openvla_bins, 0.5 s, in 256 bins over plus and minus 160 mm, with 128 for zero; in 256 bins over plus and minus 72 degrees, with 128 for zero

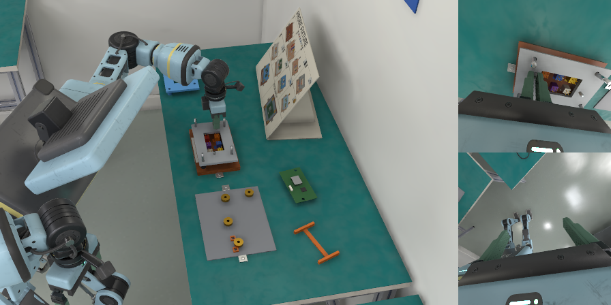R -291 274 1135, 0 72 70, -29 67 -68, 110. L -44 -96 1916, 0 72 70, 19 69 -70, 6. Base. Camera 1337, 0 -72 -70

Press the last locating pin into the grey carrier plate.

128 128 128 128 128 128 255 128 132 131 128 128 128 0 128 128 128
